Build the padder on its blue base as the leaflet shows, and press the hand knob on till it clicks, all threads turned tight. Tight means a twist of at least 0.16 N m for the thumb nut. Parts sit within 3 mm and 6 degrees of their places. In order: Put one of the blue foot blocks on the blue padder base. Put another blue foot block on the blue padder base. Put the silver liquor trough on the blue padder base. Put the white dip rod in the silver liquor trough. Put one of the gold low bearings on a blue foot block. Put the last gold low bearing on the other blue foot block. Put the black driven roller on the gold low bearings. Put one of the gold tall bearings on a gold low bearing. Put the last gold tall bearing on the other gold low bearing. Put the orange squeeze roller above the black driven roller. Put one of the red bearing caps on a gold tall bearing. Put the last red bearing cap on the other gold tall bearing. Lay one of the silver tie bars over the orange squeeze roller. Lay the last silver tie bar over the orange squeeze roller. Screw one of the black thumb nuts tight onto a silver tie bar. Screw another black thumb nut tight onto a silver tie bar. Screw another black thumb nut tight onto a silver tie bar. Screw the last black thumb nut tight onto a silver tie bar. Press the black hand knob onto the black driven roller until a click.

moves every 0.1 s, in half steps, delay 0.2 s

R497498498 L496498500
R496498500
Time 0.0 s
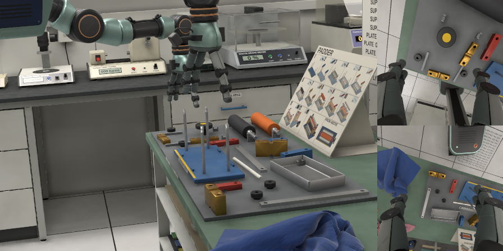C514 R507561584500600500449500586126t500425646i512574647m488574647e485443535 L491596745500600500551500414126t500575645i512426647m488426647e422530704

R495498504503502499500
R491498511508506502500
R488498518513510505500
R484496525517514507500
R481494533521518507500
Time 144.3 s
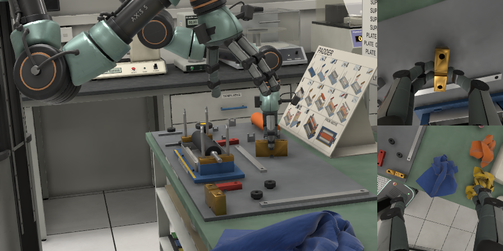C514 R521550528531595503558483421126t500425646i512574647m488574647e436539524 L552617679500600500490500401022t500522646i512482647m488483648e475533678

Lt500494498i500504498m500507497
Lt500483494i500511495m500515495
Lt500474488i500519491m500522491
L498492499t500472486i500521490m500523490
L498468499m500523490
L496438500
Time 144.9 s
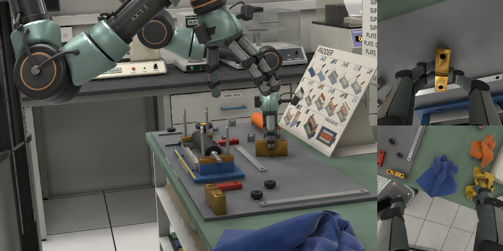C514 R521550528531595503558483421126t500425646i512574647m488574647e436539524 L552617679500600500490500401018t500521645i512485646m488485646e475533678

L485408503501498498500t500473487
L466392504500496500500
L442400506500490500500
L423416510500486500500
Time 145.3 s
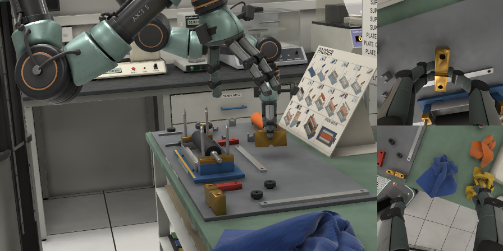C514 R521550528531595503558483421126t500425646i512574647m488574647e436539524 L550607679500600500490500400018t500520645i512485646m488485647e471536680

L412426510500486500500
L412426510500486500500
L409432511499484502500
L405442511501484503500
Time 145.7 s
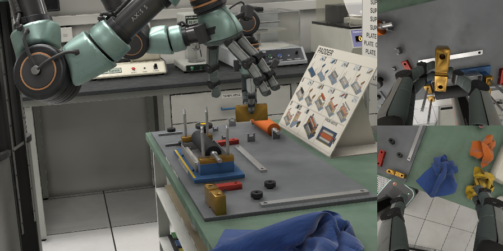C514 R521550528531595503558483421126t500425646i512574647m488574647e436539524 L536589681501600500499500400018t500520645i512485646m488486647e456540688

L397462511501482503500
L397482511499482502500
L408494513499484502500
L431500509500488500500
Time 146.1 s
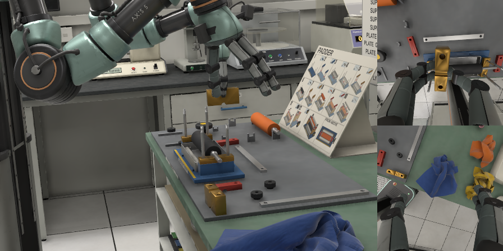C514 R521550528531595503558483421126t500425646i512574647m488574647e436539524 L516578683500600501510501401018t500520645i512485646m488486647e441539701

L461500504
L488498498
hold
hold
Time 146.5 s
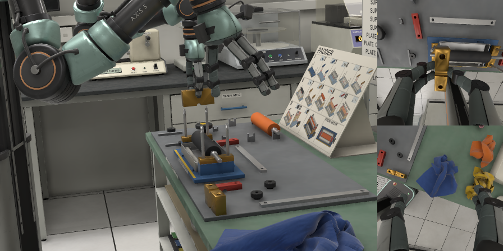C514 R520550528531595503558483421126t500425646i512574647m488574647e437539524 L501579685500600501519501402018t500520645i512485646m488486647e428534712

Lm500524489
hold
hold
hold
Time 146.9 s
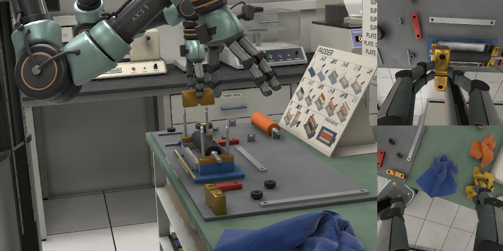C514 R521550528531595503558483421126t500425646i512574647m488574647e437539524 L502579684500600501519501402018t500520645i512485646m488486647e428534712

hold
hold
hold
hold
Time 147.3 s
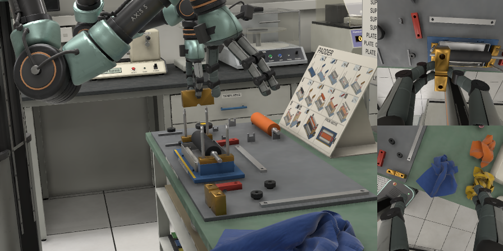C514 R521550528531595503558483421126t500425646i512574647m488574647e437539524 L502579685500600501519501402018t500520645i512485646m488486647e428534712

hold
hold
L493496512
L491498525
L488498530
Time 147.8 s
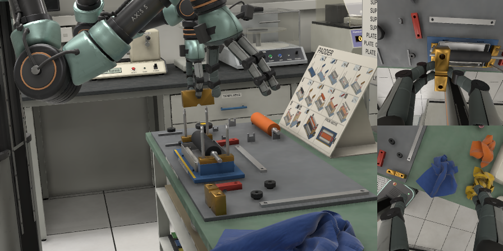C514 R521550528531595503558483421126t500425646i512574647m488574647e437539524 L502579685500600501519501402018t500520645i512485646m488486647e428534712

L488498525500498500500
L492500514
L496500503
L497502496
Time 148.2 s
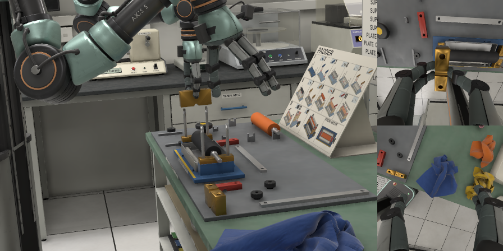C514 R521550529531595503558483421126t500425646i512574647m488574647e437539524 L500580691500600501520501402018t500520645i512485646m488486647e427527721

L497504496
L497506498
L497504501
L496504500
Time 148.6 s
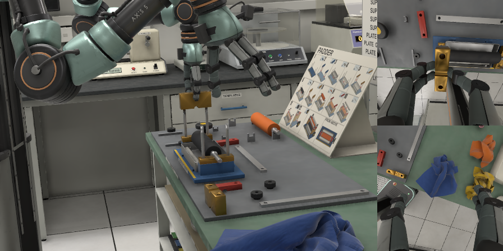C514 R521550528531595503558483421126t500425646i512574647m488574647e437539524 L500582690500600501520501402018t500520645i512485646m488486647e426527721

hold
hold
hold
hold
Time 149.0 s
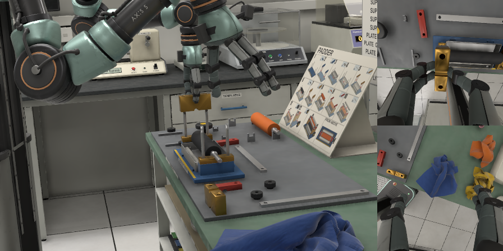C514 R521550528531595503558483421126t500425646i512574647m488574647e437539524 L500584691500600501520501402018t500520645i512485646m488486647e426528720

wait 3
Lt500474488m500525488
hold
hold
L498514499
L498538499
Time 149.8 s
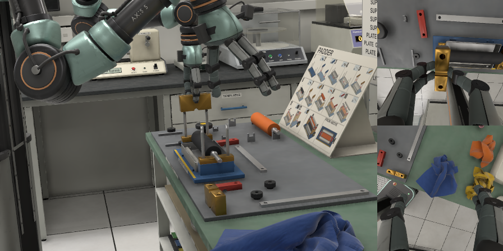C514 R521550528531595503558483421126t500425646i512574647m488574647e437539524 L500583691500600501520501402018t500520645i512485646m488486647e426528720

L497558498
L497562496
L497552498
L498536499
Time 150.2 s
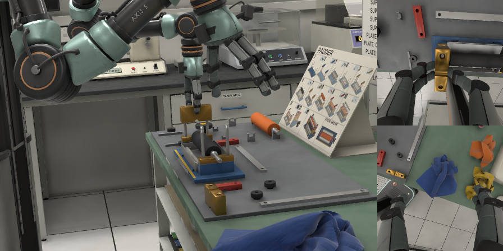C514 R521550528531595503558483421126t500425646i512574647m488574647e437539524 L500593691499600501520501402018t500520645i512485646m488486647e424532714

L498522499
L497512498
L498504499
hold
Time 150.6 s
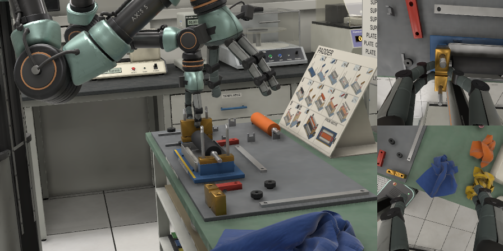C514 R521550528531595503558483421126t500425646i512574647m488574647e437539524 L500602691500600501520501402018t500520645i512485646m488486647e422536708

hold
L498496499500500500500
R497502496500498500500t500504500i500496500m500496500 L498500499t500480492i500516494m500519492
R495518484500490504500t500512500i500488500m500488500 L498498499t500493498i500505498m500507498
R492538468499478506500 Lt500501500i500499500m500499500
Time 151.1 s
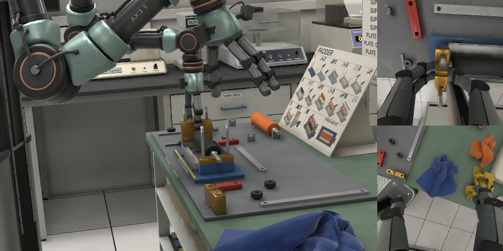C514 R521550528531595503559483421126t500425646i512574647m488574647e436539523 L500602691499600501519501402018t500520645i512485646m488486647e423536707

R492558452497466510500t500510499i500489499m500489499 L498496499t500502500i500498500m500498500
R489570441498460512500t500507500i500489500m500489500 L498492499t500503500i500497500m500497500
R488576439497458514500t500506500i500489500m500489500 L498472499t500504500i500496500m500496500
R487576440495456513500t500506500i500488500m500488500 L498450499t500505500i500492500m500490499
